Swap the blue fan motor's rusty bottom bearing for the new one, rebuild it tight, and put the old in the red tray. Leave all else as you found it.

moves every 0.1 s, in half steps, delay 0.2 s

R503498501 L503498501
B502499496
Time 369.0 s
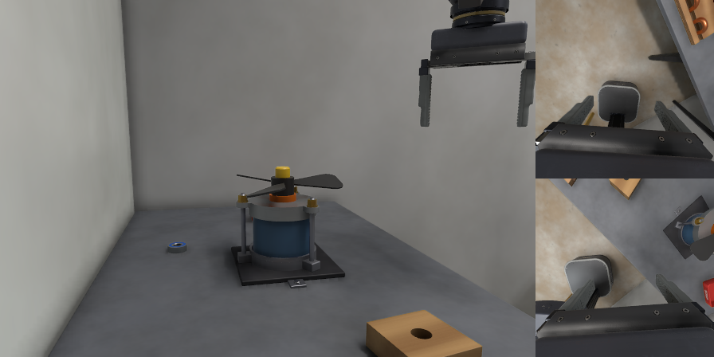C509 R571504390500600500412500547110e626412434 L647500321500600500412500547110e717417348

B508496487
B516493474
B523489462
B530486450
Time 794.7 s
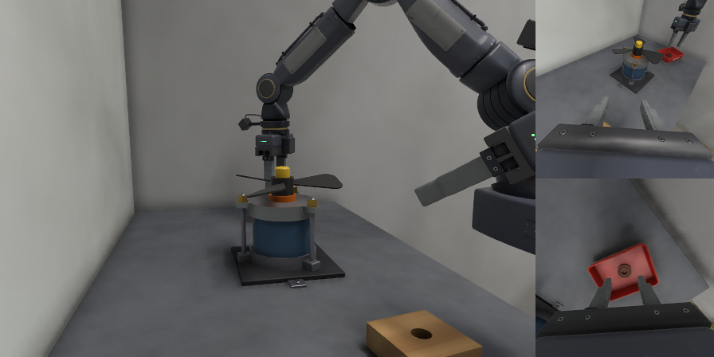C509 R503537481500600500546500589046e558432450 L544521357435553555565500576056e627441283

R502456499
R502468499
R502474499
R502484499
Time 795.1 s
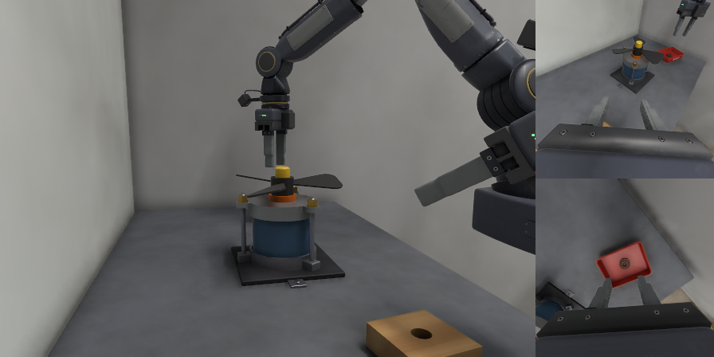C509 R503527481500600500546500589046e563428450 L544521357435553555565500576056e627441283

R502494499
hold
hold
hold
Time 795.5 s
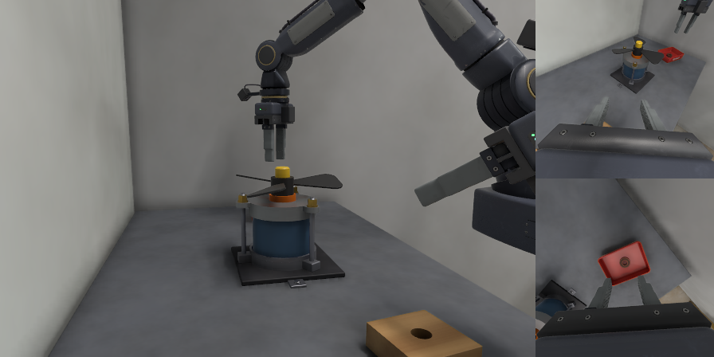C509 R503525481500600500547500589046e563427450 L544521357435553555565500576056e627441283

hold
hold
hold
hold
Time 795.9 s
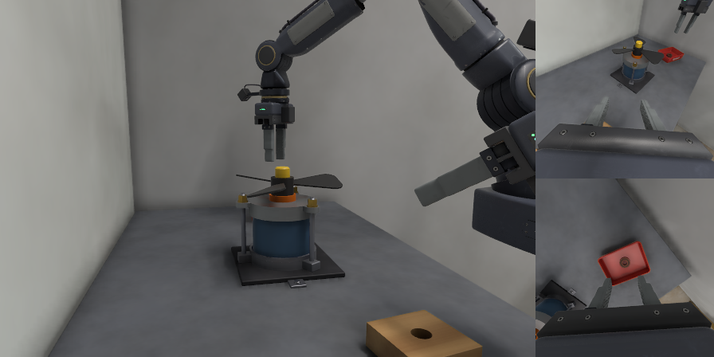C509 R503525481500600500546500589046e563427450 L544521357435553555565500576056e627441283

hold
hold
hold
hold
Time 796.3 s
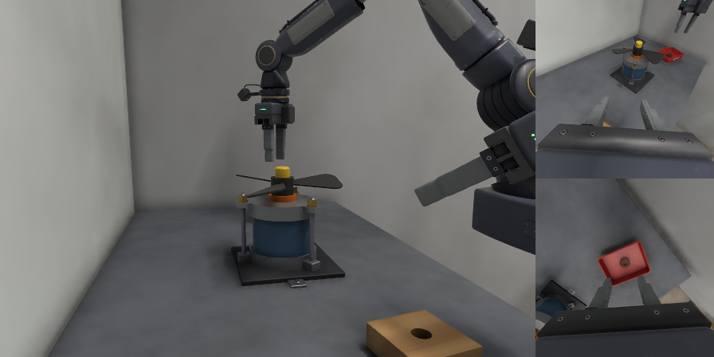C509 R503525481500600500546500589046e563427450 L544521357435553555565500576056e627441283

done
